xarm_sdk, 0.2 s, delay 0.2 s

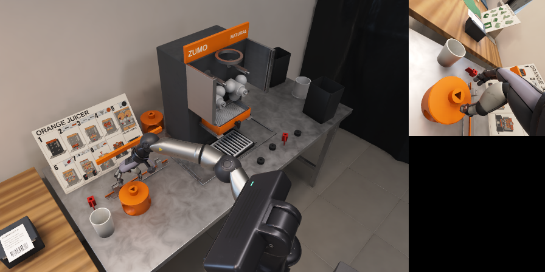R 664 -119 874, 0 0 -100, 69 73 0, 56, tips 12 5 104, 20 74 105, 6 74 105, -8 34 55. Base. Camera -15 281 1775, 46 -58 -68, -79 -62 0
arm.set_servo_cartesian([663.9, -119.4, 873.5, -179.9, 0.2, 136.5])
arm.set_gripper_position(592)
arm.move_thumb(12.1, 4.9, 104.2)
arm.move_index(19.9, 73.6, 105.5)
arm.move_middle(5.5, 73.7, 105.1)
arm.move_ring(-8.3, 34.0, 55.5)
base.move(0.0, 0.0, 0.0)

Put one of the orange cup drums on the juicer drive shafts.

arm.set_servo_cartesian([662.1, -118.1, 826.4, -179.9, 0.0, 140.1])
arm.set_gripper_position(597)
arm.move_thumb(12.3, 4.6, 104.2)
arm.move_index(19.9, 73.8, 105.4)
arm.move_middle(5.5, 74.1, 105.1)
arm.move_ring(-8.3, 34.0, 54.8)
